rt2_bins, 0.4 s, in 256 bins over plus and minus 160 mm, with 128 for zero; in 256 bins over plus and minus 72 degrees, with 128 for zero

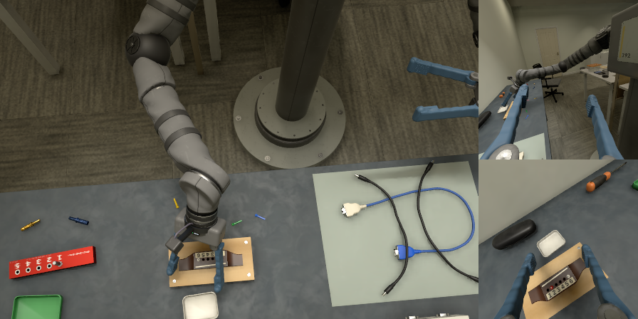R 764 -365 67, 65 -16 -74, -36 -93 -11, 100. L 442 103 295, -20 -98 -7, -93 21 -29, 124. Camera 815 -258 1001, -33 0 -95, 5 100 -1

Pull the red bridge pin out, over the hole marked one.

0 139 129 129 118 112 152 50 128 128 128 128 128 128 0
